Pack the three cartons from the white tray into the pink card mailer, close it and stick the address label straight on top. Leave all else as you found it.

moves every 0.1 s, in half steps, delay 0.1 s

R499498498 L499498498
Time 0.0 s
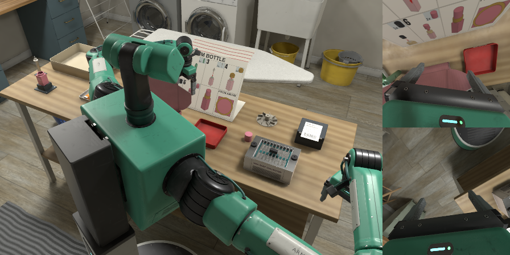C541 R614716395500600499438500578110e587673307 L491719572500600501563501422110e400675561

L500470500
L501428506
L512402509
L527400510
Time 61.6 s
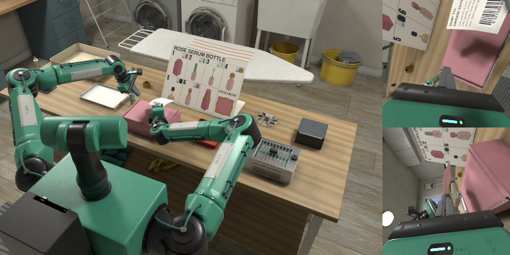C541 R457724543483509598502600491000e542678445 L434728572535589529473539412000e344666498

R444522507
R465512504
R486504499
hold
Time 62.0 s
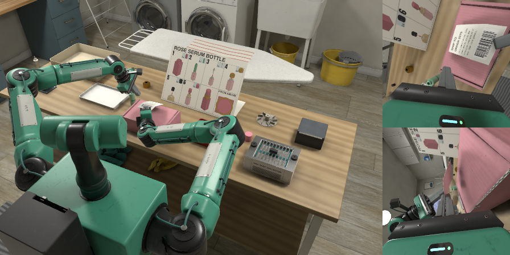C541 R446729546483509598502600492000e530684451 L434727572535589529473539412000e344665498

hold
R502496499
R502500499 L504498495
R504520495 L529506486e523494507
R506538494 L556514477e540492513
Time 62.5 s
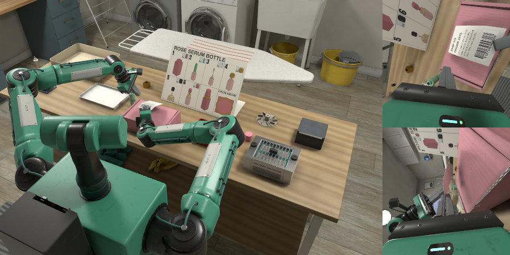C541 R446729546483509598502600492000e530685451 L434727572535589529473539412000e344665498

R506542494 L572518472e550496517
R502538492 L571520470e550498517
R499528491 L563522472e546500515
R498516492 L551528477500502500500e543506514
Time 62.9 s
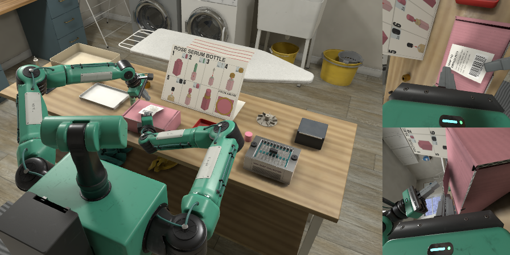C541 R447738545483509598502600492000e530691452 L448732567535589529473539412000e353663501

R500506496 L533536485
L513540495
R499498498500502500500 L502538496
L501532497
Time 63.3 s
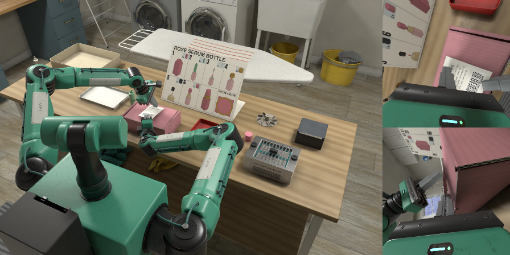C541 R446740544483509598502600492000e530693452 L455739565535589528472539412000e359665503

L501514497
L501514497
hold
R501498497
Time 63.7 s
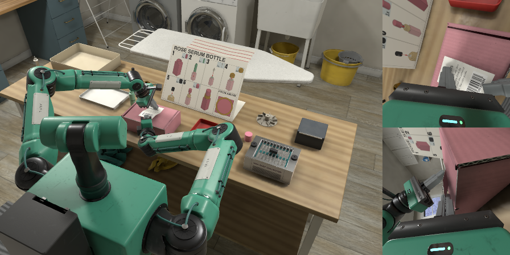C541 R446740544484509598502600492000e529693452 L455742565535589529472540412000e359667503

R501498497500500500510
hold
hold
hold
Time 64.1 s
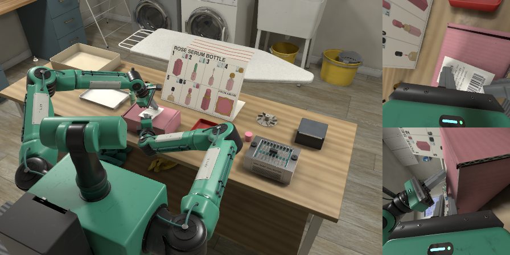C541 R446740544484508598502600492009e529693452 L455742565535589529472540412000e359667503

R502502492 L501512497
R509498464e519492493 L501510497
R519492433e538480485 L501508497
R542478422e558474475
